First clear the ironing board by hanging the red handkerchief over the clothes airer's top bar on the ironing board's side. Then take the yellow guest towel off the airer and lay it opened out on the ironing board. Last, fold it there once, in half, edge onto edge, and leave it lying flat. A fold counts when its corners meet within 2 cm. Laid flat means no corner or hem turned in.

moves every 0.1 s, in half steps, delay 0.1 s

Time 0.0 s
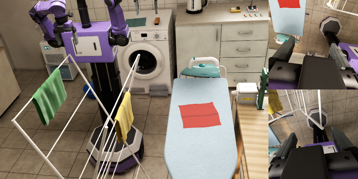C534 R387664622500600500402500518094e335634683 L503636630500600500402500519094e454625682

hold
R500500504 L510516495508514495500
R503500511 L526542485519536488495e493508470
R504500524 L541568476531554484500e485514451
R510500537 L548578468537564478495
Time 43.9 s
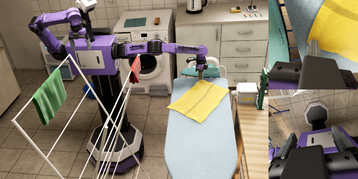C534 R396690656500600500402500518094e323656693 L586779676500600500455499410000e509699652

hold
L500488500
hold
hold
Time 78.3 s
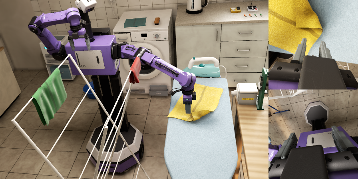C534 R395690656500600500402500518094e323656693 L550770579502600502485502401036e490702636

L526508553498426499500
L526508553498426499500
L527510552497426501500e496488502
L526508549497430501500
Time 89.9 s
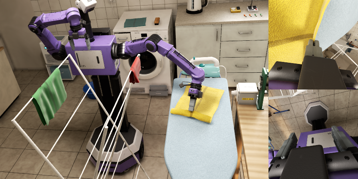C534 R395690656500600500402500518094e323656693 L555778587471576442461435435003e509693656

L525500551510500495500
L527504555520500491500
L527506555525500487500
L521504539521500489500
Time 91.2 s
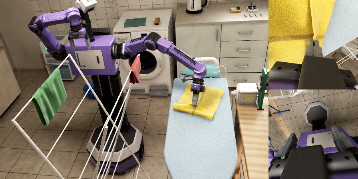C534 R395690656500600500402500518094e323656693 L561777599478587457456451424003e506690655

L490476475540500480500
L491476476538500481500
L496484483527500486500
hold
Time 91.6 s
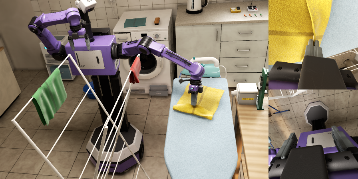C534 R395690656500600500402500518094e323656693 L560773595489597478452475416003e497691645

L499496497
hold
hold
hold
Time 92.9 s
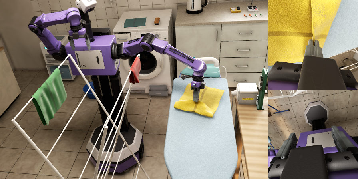C534 R395690656500600500402500518094e323656693 L565774604486595471453468418003e502688652

L528504562490500505500
L527504559490500505500
L519502542
L510502522496500502500
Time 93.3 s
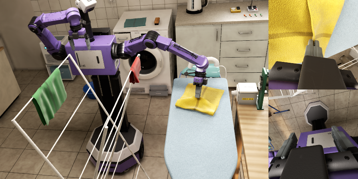C534 R395690656500600500402500518094e323656693 L570774614483592465454461421003e507687657

hold
hold
hold
hold
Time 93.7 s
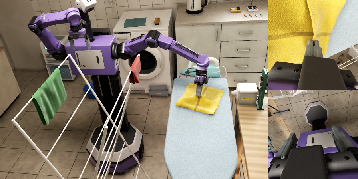C534 R395690656500600500402500518094e323656693 L571775617482591463454459421003e509688659

hold
L502520508510500495500
L505538515522500488500
L505552519534500483500
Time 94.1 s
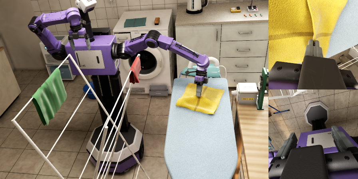C534 R395690656500600500402500518094e323656693 L571776618483592465454461420003e509688659

L506548518535500482518
L504532512527500486500
L504516509
L503502507
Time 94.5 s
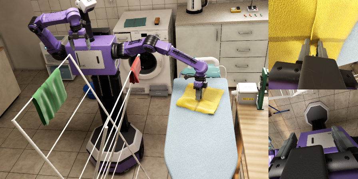C534 R395690655500600500402500518094e323656693 L572784620492598483451481415021e505692652

L503494507
L506474513
L509448520
L510420525e489464514
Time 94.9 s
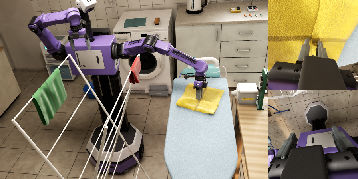C534 R395690656500600500402500518094e323656693 L573782622492598484451482415021e504692651

L503412525500498500514
L472436518506486499500
L434472508514474497500
L404502500519464495500
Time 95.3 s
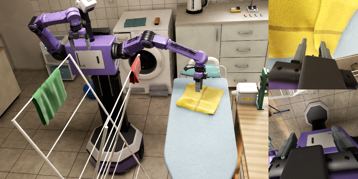C534 R395690656500600500402500518094e323656693 L572769626493598484454483413035e501685653

L391512498522462495500e388476445
L390514500522462495500e385486450
L396514501519464495500e391494456
L426512502514474497500e422498473
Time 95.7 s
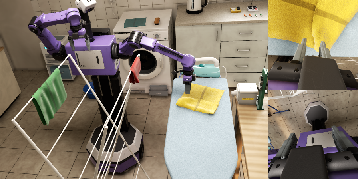C534 R395690656500600500402500518094e323656693 L552771626499600497477497403035e479679643

hold
hold
hold
hold
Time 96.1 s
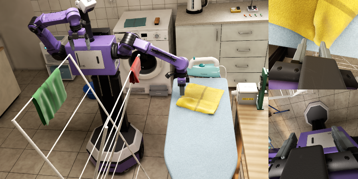C534 R395690656500600500402500518094e323656693 L547772626500600500483500401035e474679642

L491522492489494503500
L482544487479488504500
L481560486475486503500
L486558489480488502500
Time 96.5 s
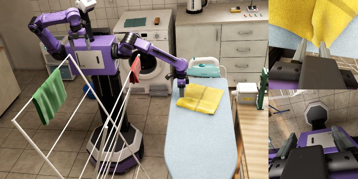C534 R395690656500600500402500518094e323656693 L545776624499600493487493401035e475679642

L493548493
L495538497494498501491
L498524499
L500512500500500500486
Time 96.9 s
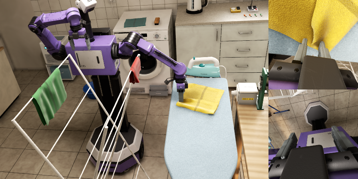C534 R395690656500600500402500518094e323656693 L544784623499599486491486401026e478680643

L503504499
L504502500500500500491
hold
L501504503500500500494
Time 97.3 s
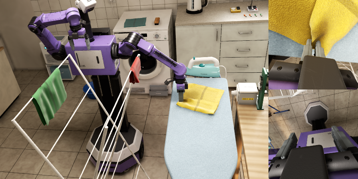C534 R395690656500600500402500518094e323656693 L544785623499599486490486402011e479680643

L499504502500500500494
hold
L496506502502500501500
Le494508491
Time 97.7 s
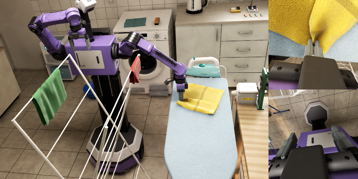C534 R395690656500600500402500518094e323656693 L544785623499599485490485402005e479680643

L498504503502500501490
hold
hold
L499502502
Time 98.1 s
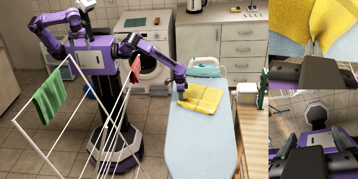C534 R395690656500600500402500518094e323656693 L544785623499599485490485402004e478680642

hold
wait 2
L494482499502500501500
L487462494
L483444490
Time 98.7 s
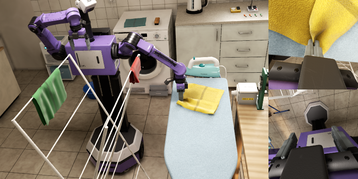C534 R395690656500600500402500518094e323656693 L544784623499599485490485402004e478680643

L483442490
L487458494
L493478496
hold
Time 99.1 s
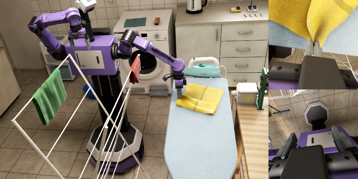C534 R395690656500600500402500518094e323656693 L541775621499599486490486401004e473675644

hold
hold
hold
hold
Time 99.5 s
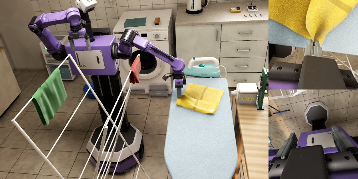C534 R395690656500600500402500518094e323656693 L541775621499599486490486401004e473675645

hold
hold
L520498517497508501500
L538496533492516502500
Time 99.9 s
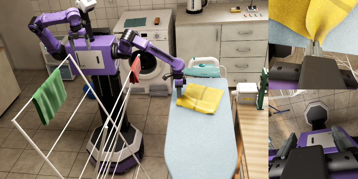C534 R395690656500600500402500518094e323656693 L541775621499599486490486401004e473675645

L552496549489524503500e562492529
L555496555487524502500e564494533
L550498559490524501500e557496533
L544498562490522501500e555496536
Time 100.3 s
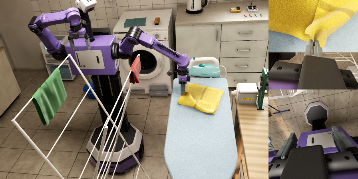C534 R395690656500600500402500518094e323656693 L550774629495598480478480404004e481674649

L537498565492520502500e552498537
L537498570492520502500e550498538
L537498570493518503500
L533500568494518501500
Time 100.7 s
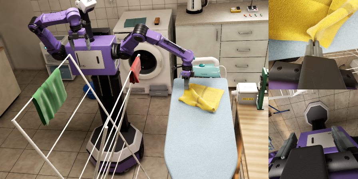C534 R395690656500600500402500518094e323656693 L556774640492597476467475409004e490673655

L524500548
hold
L503500507500502500500
hold
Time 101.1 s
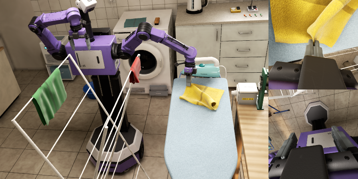C534 R395690656500600500402500518094e323656693 L560774647490596475462473412004e496674660

hold
hold
hold
hold
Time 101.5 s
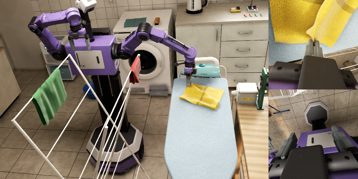C534 R395690656500600500402500518094e323656693 L560774647489596475462473412004e496674660

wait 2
L482494480497500501500
L466488460497498501500
L450484443494496501500
L446484439496496502500e454482483
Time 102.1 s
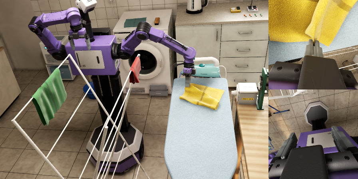C534 R395690656500600500402500518094e323656693 L557773644489596474462472412004e495673659

L444488438496496502500e457486483
L448492435495494504500e458488484
L451496435493492503500e463490487
L454500434493492503500
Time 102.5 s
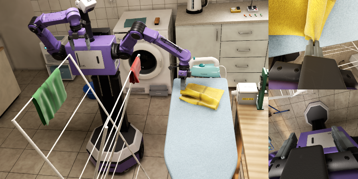C534 R395690656500600500402500518094e323656693 L548771633489595471466469411004e487670656

L455502432492492502500
L455506432492490502500
L458508432493490503500
L459512433493492503500
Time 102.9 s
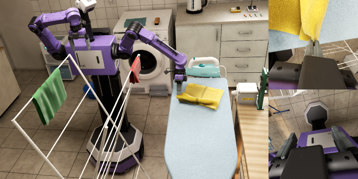C534 R395690656500600500402500518094e323656693 L540771621490594467471465411004e482669655

L463516435494492501500e479510480
L465520439494492501500
L469524443
L473528445497496501500
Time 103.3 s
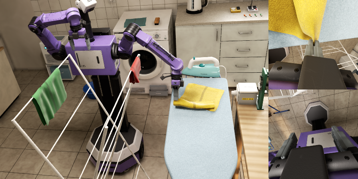C534 R395690656500600500402500518094e323656693 L534774611490593464475463411004e478670652

L475532449497496501500
L477534450497496501500
L477532450497496501500
L477530453e494524475
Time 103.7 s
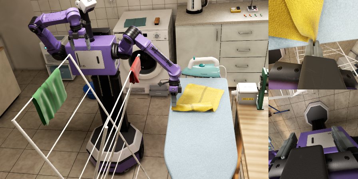C534 R395690656500600500402500518094e323656693 L530780602491592463477462410004e477673648

L483522466
hold
hold
L497506498499500502500
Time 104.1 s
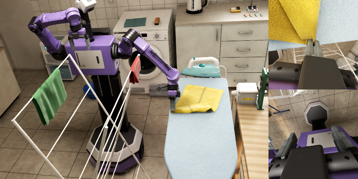C534 R395690656500600500402500518094e323656693 L528782597492592462478461410004e476676645

hold
hold
L502502515507502500500
L506498532515506498500
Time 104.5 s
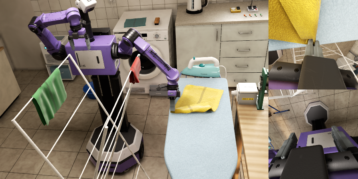C534 R395690656500600500402500518094e323656693 L528782597491592462478461411004e476676645

L512496550522508495500
L515494556526510492500
L521494562528512489500
L522496563531514488500e472516480
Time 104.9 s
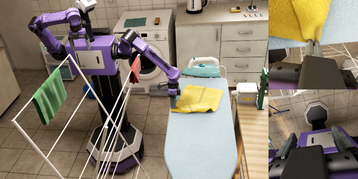C534 R395690656500600500402500518094e323656693 L529782604493596473473472408004e474676644

L526500565532514489500e474520477
L527502563532514489500e477524476
L527502563532516489500e480524478
L524502560531516488500e482522480
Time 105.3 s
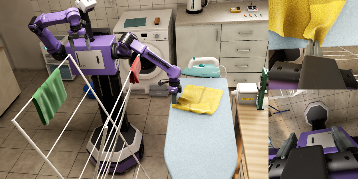C534 R395690656500600500402500518094e323656693 L534782615497600491464491407004e470678641

L518500544e486518484
L509500524512506496500e492510490
hold
hold
